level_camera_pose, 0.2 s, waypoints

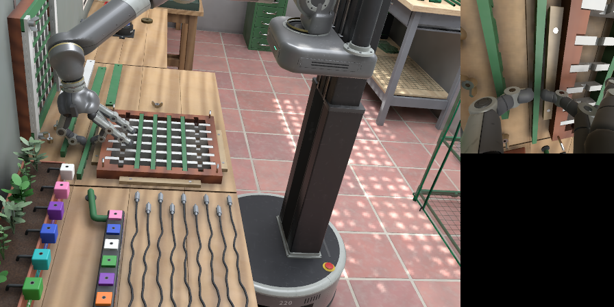R -306 800 1225, 19 98 2, 98 -19 6, 10, tips 0 -18 158, 30 124 157, 0 16 161, -30 122 160. Base. Camera 1600, 7 54 84, 99 -13 0
R423700556519598502598481506010t500500500i500500500m500500500r500500500 B500500500

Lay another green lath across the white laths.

Rt500501500m500499500r500504496
